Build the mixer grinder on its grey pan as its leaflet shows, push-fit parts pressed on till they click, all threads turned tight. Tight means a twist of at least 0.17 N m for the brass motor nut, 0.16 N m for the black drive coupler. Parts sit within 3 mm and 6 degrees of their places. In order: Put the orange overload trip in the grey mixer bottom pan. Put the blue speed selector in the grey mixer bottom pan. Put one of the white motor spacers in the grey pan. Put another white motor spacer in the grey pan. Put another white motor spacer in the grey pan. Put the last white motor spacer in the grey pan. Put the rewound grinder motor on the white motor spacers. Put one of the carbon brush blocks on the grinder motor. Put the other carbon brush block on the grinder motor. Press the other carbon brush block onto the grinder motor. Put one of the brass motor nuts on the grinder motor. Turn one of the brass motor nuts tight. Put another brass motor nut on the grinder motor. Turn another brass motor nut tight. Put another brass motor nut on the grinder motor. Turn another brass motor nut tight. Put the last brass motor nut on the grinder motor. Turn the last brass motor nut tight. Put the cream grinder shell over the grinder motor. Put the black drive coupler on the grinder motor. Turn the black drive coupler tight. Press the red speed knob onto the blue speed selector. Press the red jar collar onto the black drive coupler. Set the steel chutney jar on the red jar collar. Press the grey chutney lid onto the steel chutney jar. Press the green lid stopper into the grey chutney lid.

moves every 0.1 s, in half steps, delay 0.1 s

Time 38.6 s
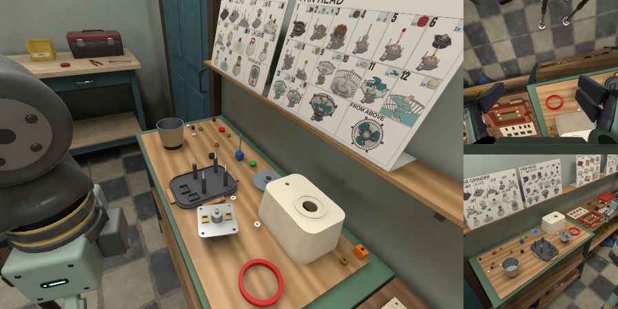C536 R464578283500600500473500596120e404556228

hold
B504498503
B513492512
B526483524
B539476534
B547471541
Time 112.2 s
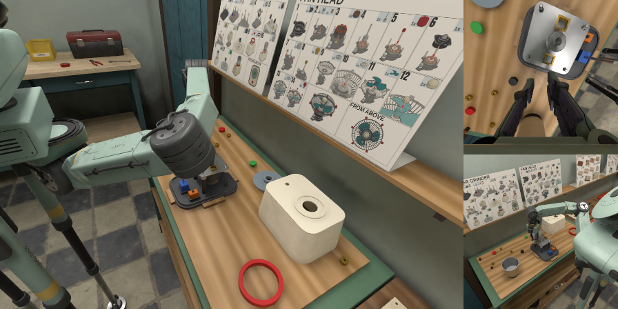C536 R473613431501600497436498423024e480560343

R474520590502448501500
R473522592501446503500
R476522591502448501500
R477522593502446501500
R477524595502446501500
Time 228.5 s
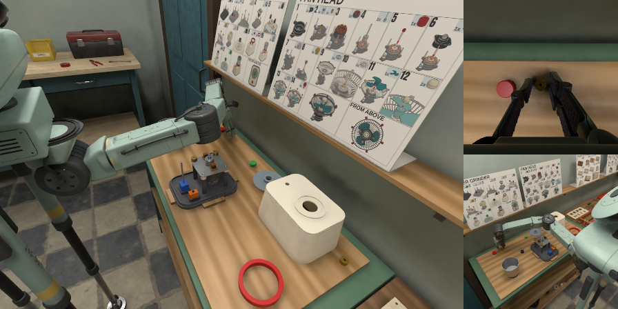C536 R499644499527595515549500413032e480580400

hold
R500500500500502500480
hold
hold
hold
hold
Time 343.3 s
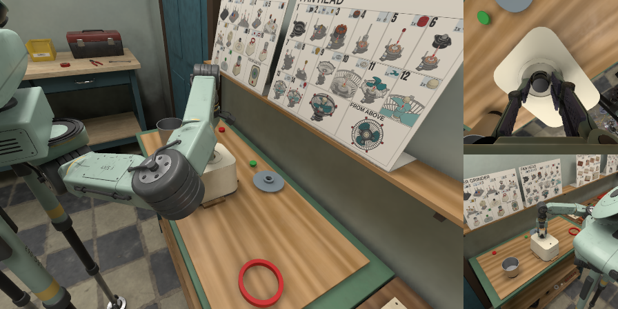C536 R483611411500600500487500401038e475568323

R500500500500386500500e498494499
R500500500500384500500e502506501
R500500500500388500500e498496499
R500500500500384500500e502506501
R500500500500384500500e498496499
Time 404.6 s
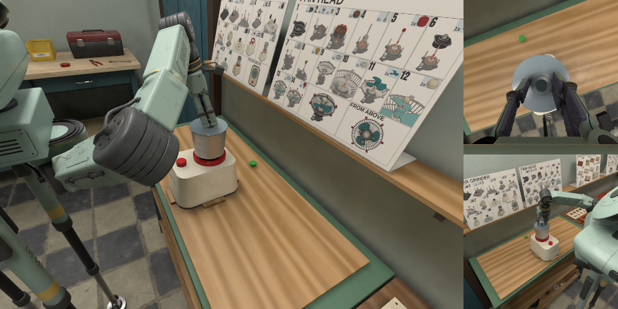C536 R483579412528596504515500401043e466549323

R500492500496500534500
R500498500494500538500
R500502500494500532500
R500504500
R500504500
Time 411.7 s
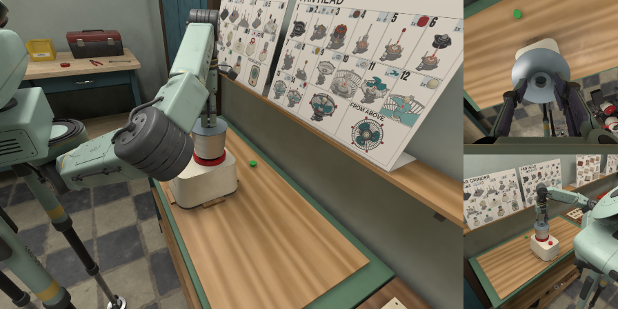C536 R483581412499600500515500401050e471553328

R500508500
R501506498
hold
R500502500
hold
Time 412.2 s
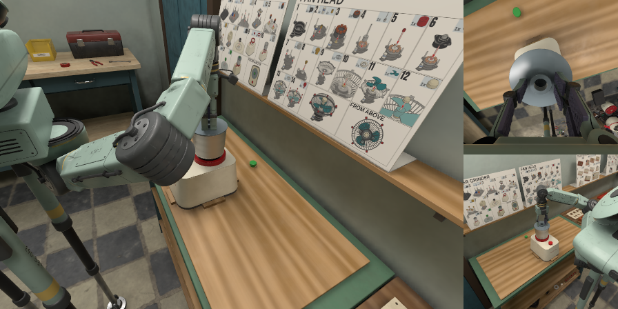C536 R483582412499600500515500401050e471553328

hold
R500500500500500500478
hold
hold
hold
hold
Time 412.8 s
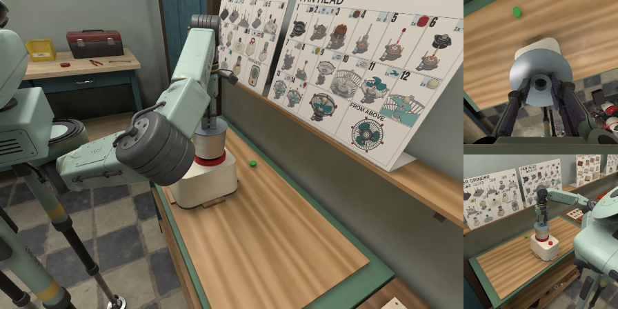C536 R483582412499600500515500401037e471553328

hold
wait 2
R500498500
R500494500
hold
hold
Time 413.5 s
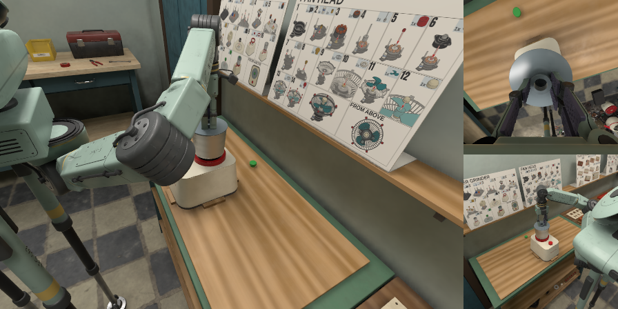C536 R483582412499600500515500401036e471553328

hold
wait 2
R500504500
R500508500
R500510500
R500512500
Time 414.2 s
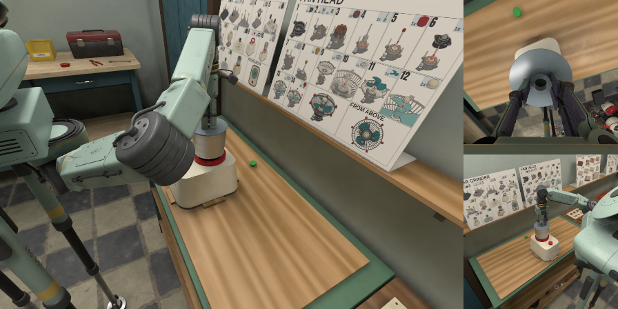C536 R483582412499600500515500401036e471553328

hold
hold
R500506500
R500502500
hold
hold
R500502500500500500510
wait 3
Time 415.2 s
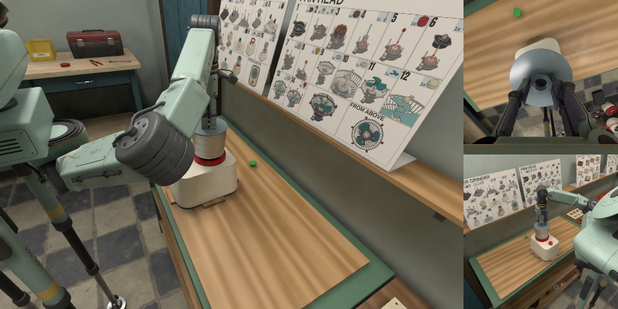C536 R483582412500600500515500401045e471553328

hold
hold
R501492498
R501478498
R507470513498488499500
R516468536496464501500
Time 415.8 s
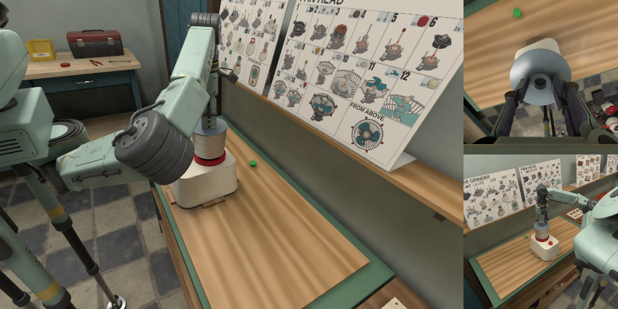C536 R483581411500600500515500401046e470552328

R525480560493444502500
R531498575491430501500
R529520580491420503500
R525540581492416506500e530522593
R516564570491420508500e523526574
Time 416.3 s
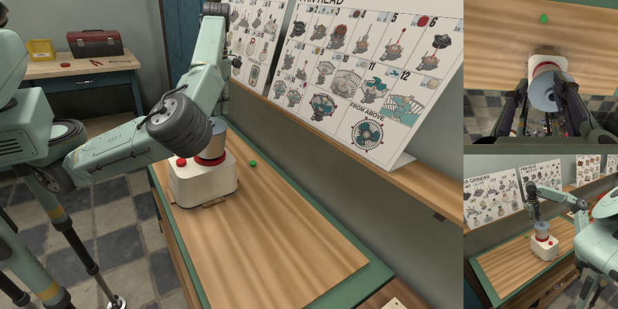C536 R490578428499600493567495426046e479554353

R504584554493424508500e515522547
R493596536495434509500e516530524
R485594521495444509500e515534511
R486570510498462506500e511524505
R492536504499482504500e504512499
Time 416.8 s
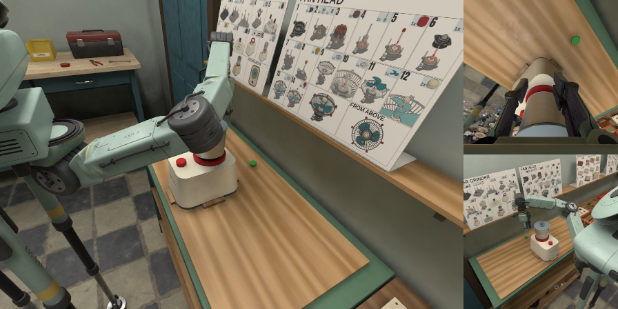C536 R489600439497599485597499477046e483561361

Re500500500
hold
hold
hold
R502476494503498499500
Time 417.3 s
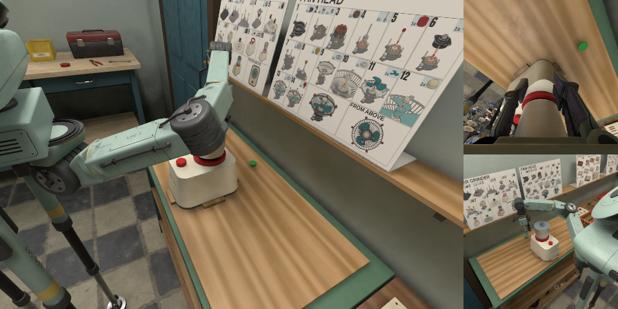C536 R488602439497599484598500481046e483561361

R502452488507498498500
R502432480509498499500
R503428476509498499500
R501428469509498497500
R495436463509498497500
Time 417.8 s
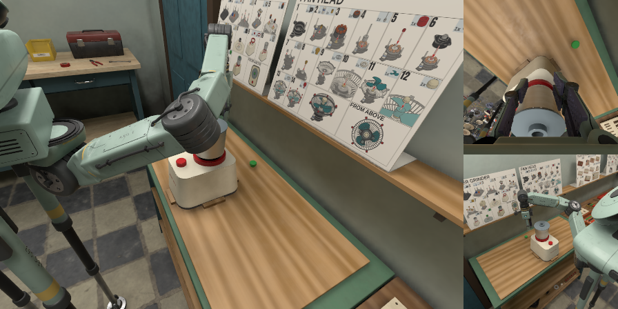C536 R489588435498600491598500482046e481557356

R488454450509500499500
R484474445509502499500
R480494443506504500500
R479506452506504500500
R489512469
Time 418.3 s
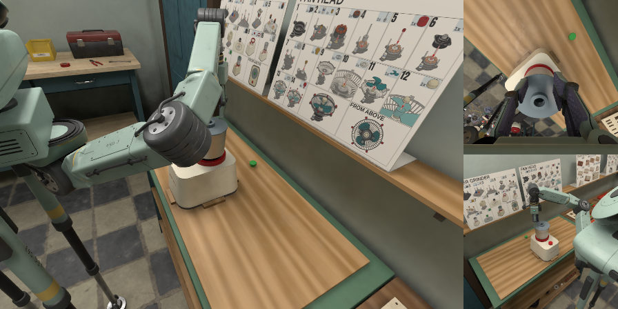C536 R485580421501600500598499481046e476555338

R497510489
R500510500
R499510502
R500508500
R500506500
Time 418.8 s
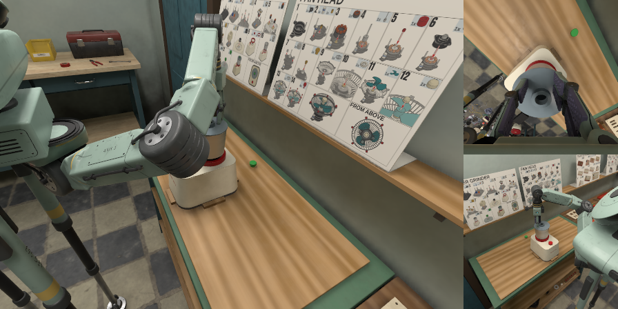C536 R484582419500600500598500481046e476557337

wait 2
R502512501
R500518500
R502524501
R502530501499500502497
R503532499
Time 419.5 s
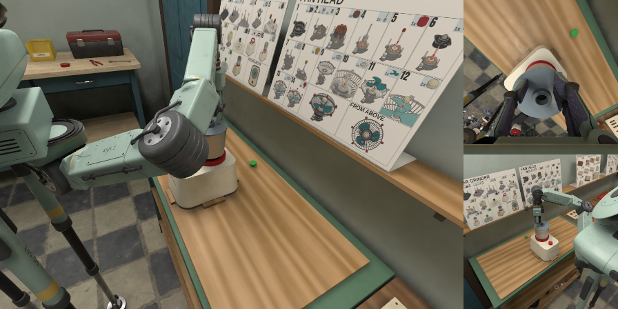C536 R484583419501600500598499481048e476557337

R503534499
R502534501499500502496
R502532501499500502508
R502524501
R502516501
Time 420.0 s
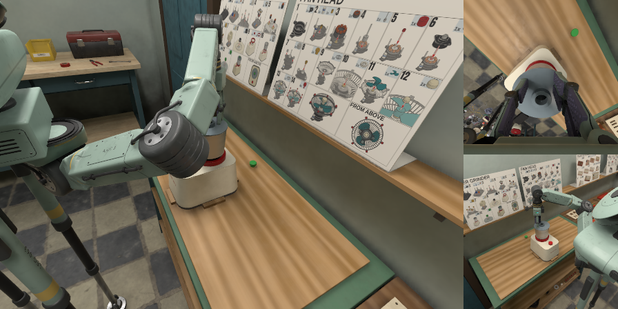C536 R484583419500600500598500481047e476557337

R503510499
R500506500
hold
R500504500500500500490
hold
R500504500500500500510
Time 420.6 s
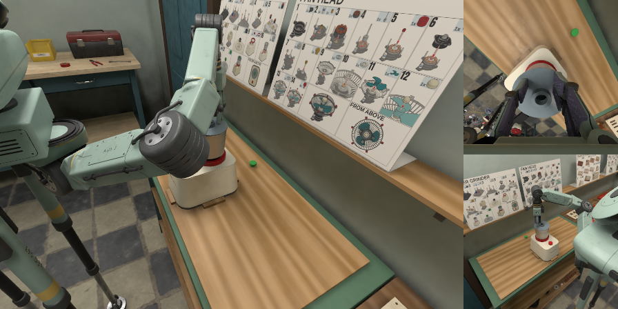C536 R484582419500600500598500481044e476557337

R502506501500500500505
hold
hold
hold
R500498500500500500495
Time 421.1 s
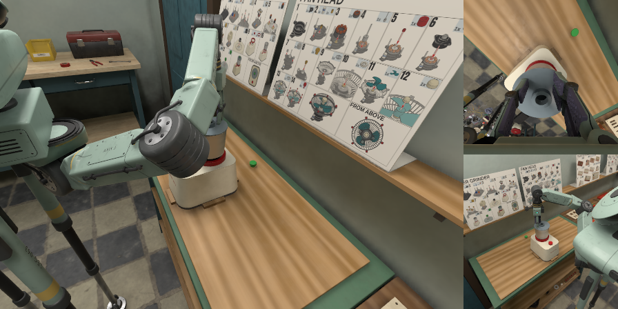C536 R484582419500600500598500481046e476556337

R500490500
R500480500
R503474503
R514480517503502499500
R525492533505502497500
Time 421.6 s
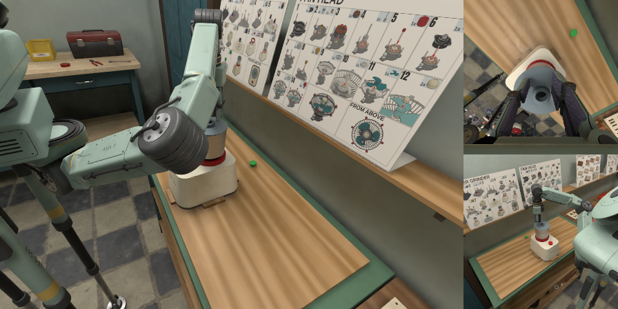C536 R485579420500600500598500481041e476555338

R532510546508504496500
R540524548508504496500
R543542545508502494500
R543558536509502492500
R542570528509502492500
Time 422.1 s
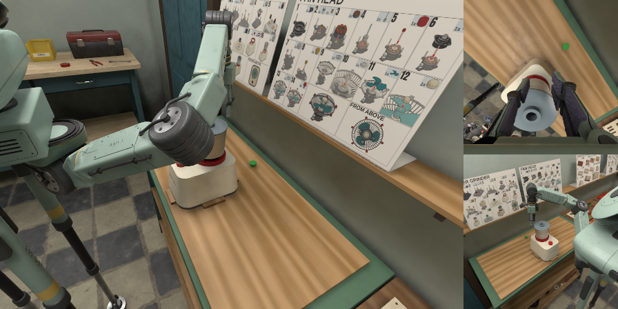C536 R493582430503600505598498478041e478556345

R541578523509500492500
R544586520511502493500
R541588515511504491500
R539588508511506491500e511556478
R540590506511510493500e510560476
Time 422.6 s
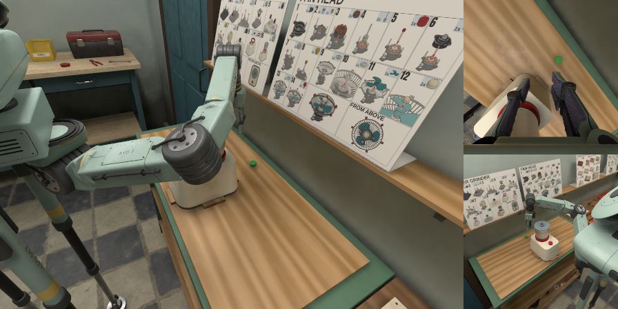C536 R505605437510598514597493475041e483570342

R544588505514516496500
R545582504513520498500
R549572503515524500500
R551562505514524502500
R548556507511524504500
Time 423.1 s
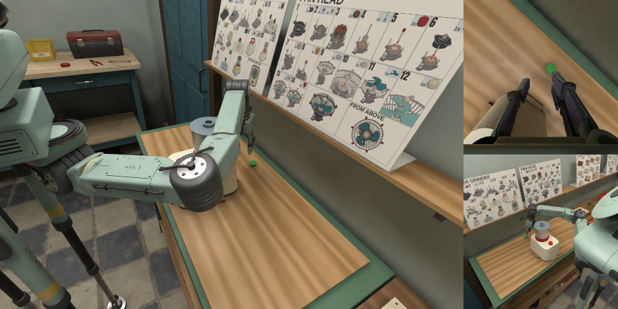C536 R517626438515596523591495459041e485584338

R538544506510520503500
R522528503506512502500
R508516500
hold
hold
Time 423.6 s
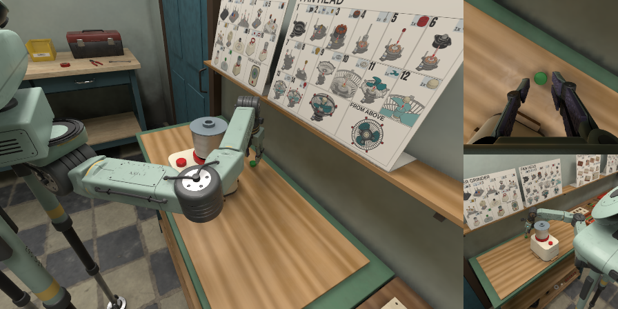C536 R524634439516595526586500449041e485588339

R500500500
hold
R500502500
R503516505502502501500
R505530510
R507534513
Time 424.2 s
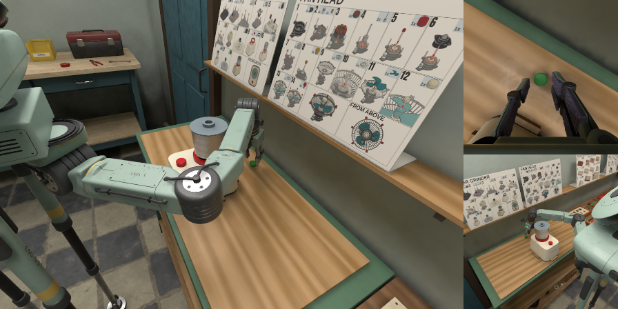C536 R524637440516595527585500448041e485589339

R505530510
R503516505
hold
R500500500
hold
R500500500500500500479
hold
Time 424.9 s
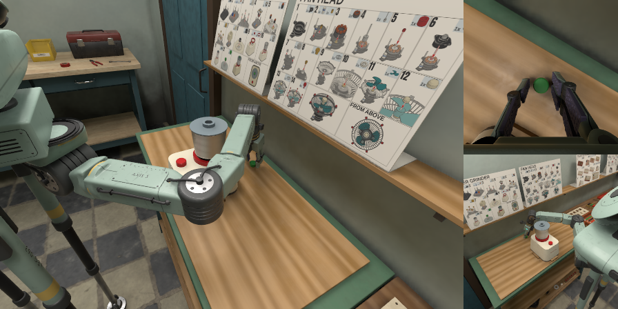C536 R525642442516595527585501448041e486592340

hold
hold
hold
hold
R501498498
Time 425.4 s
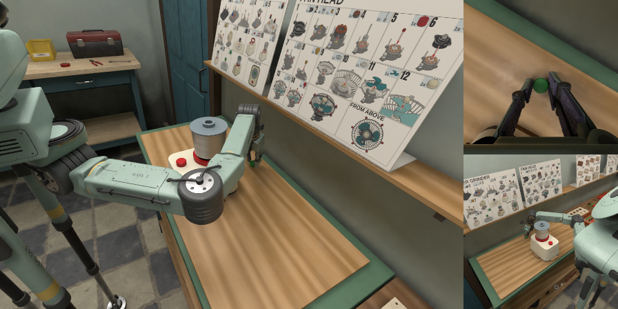C536 R525642442516595527585501448029e486592340

R497486495
R493472489
R483458486499494497500
R475450486495486494500
R470444489494480492500
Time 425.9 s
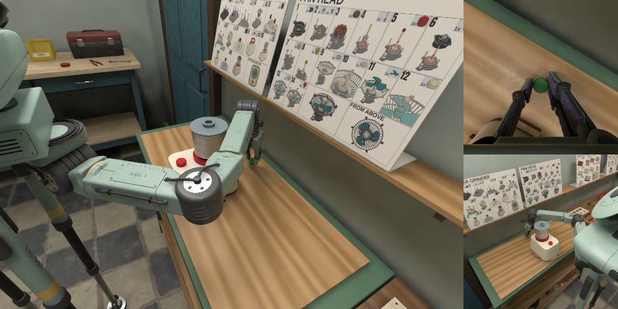C536 R523635440516595527587499451029e485588337

R468438490494478492500
R466432487496478492500
R466430489495480494500
R472424489497484497500
R476418488496488499500e492466498
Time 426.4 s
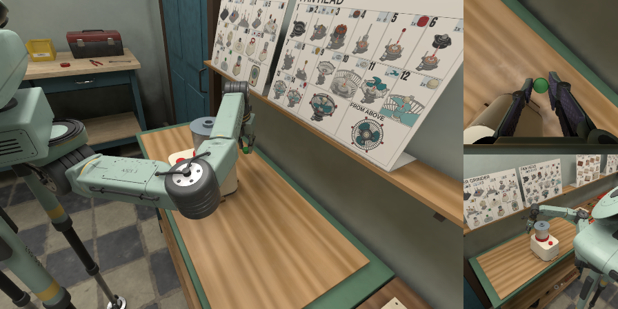C536 R515620437519595526594491466029e483580335

R479416485
R476416484499500502500
R474416482501504503500
R471418478503506503500
R470422476503506505500
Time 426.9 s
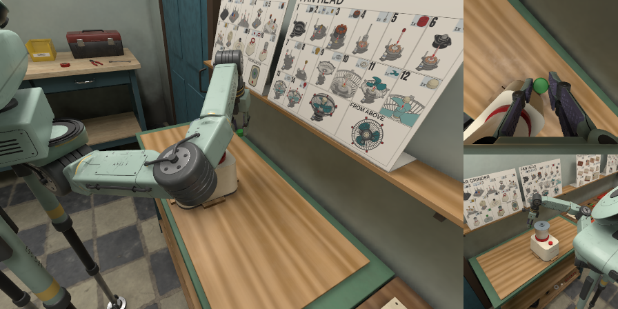C536 R508597433518595526595491470029e480570333

R467426473503508505500
R463430470503508505500
R460438469503508505500
R453450462503510505500
R448462459503510505500
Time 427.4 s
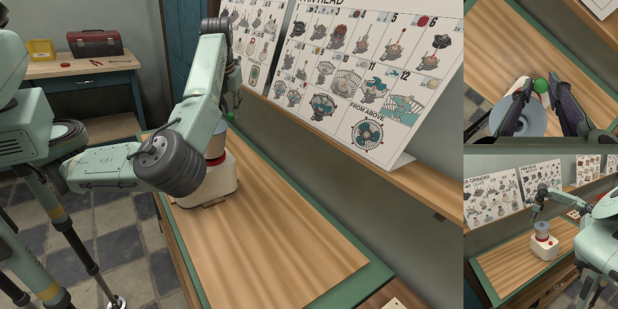C536 R499578425516595528593495463029e475561328

R447474456502508507500
R447482456500508506500
R454492460500508506500
R461498469501506504500
R479504481
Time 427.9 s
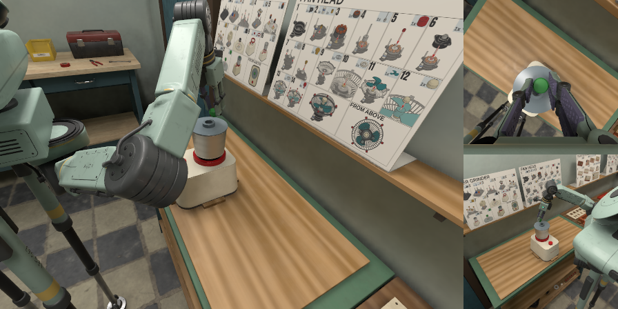C536 R486572414515595528590499456029e468558319

R492508493
R498510499499500502500
hold
hold
hold
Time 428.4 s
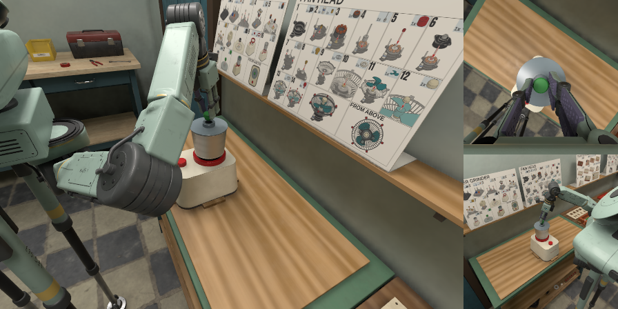C536 R483573411513595528589501455029e467559316

R502504501
R501508503
R501512503
R500514500
R500516500
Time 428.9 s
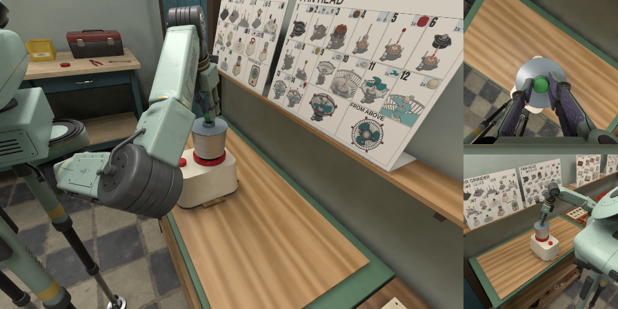C536 R483575412514595528589501455029e467561316

R500518500
R500512500
hold
R500502500
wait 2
R500498500
R500494500
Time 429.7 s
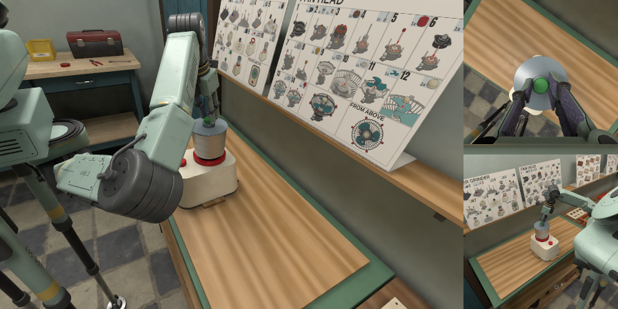C536 R483577412514595528589501455029e467562315

hold
hold
hold
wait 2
R500492500
R500484500
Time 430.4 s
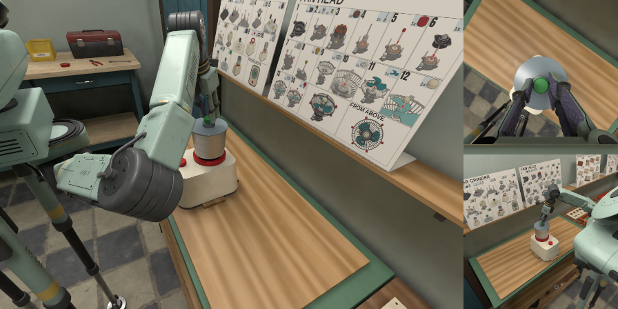C536 R483577412514595528589501455029e467561315

R500486500
Re505504504
R500506500
R500512500
R500514500
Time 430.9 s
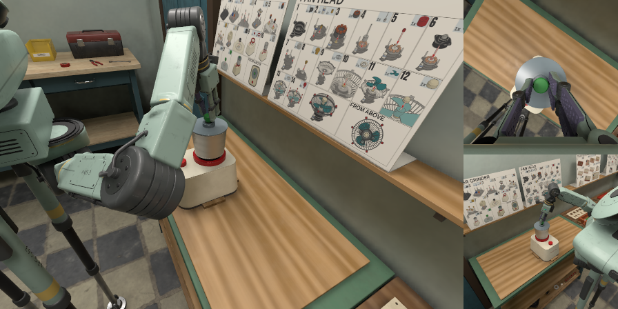C536 R483575412513595528589501455029e468561316

R500510500
R500508500
R500506500
hold
hold
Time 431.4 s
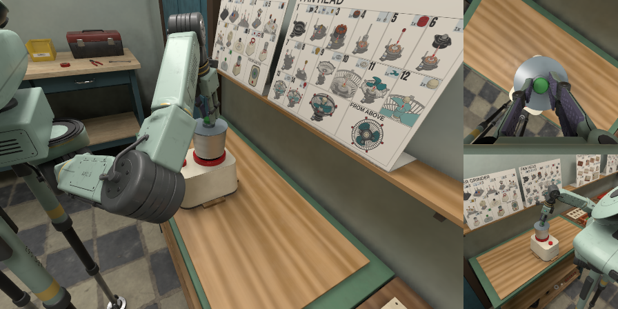C536 R483577412514595528589501455029e468562315

R500502500500500500510
R500502500500500500506
hold
hold
R500494500
R500488500
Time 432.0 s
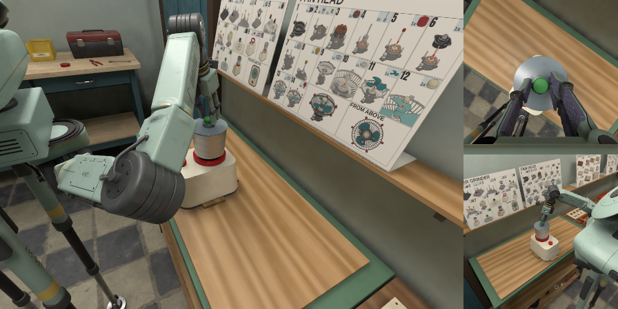C536 R483578412514595528589501455035e468563315

R500486500492500504500
R500488500477500512500
R499492502465500518500
R499498502461500519500
R500502500469500513500
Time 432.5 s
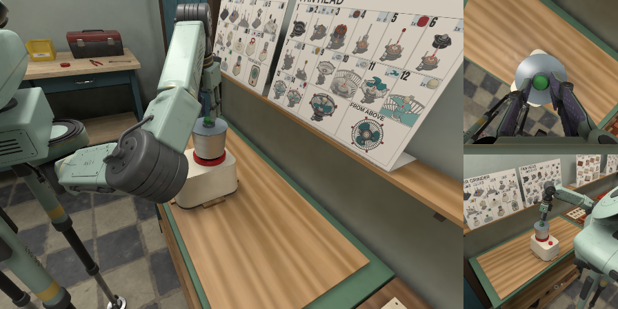C536 R483575412506599514589501455035e469555323

R500504500483500507500
R500504500
R500504500
hold
hold
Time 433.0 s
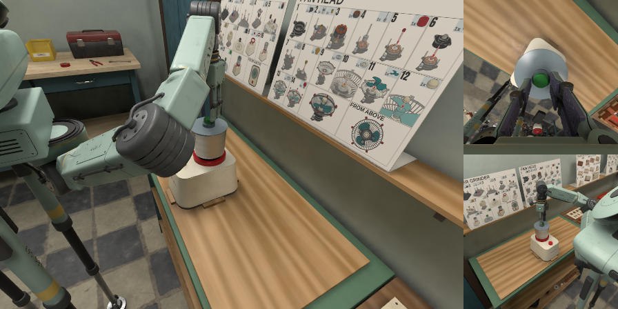C536 R483576412500600500589500454035e470551330

hold
R500500500500500500481
hold
hold
hold
hold
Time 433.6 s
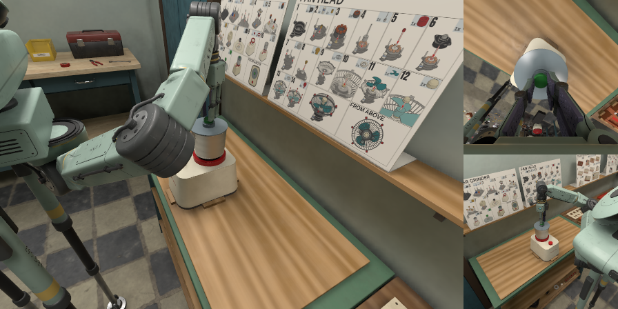C536 R483576412500600500589500454019e470551330

hold
R500502500
R500504500
R500506500
R500506500
R500504500
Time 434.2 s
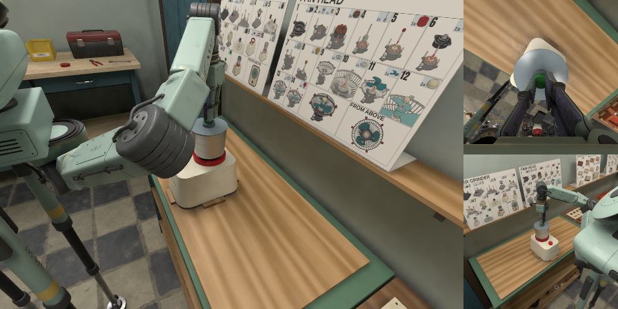C536 R483577412500600500589500454016e471551330

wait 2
R500510500
R500516500
R500520500500500500500
R502524501
hold
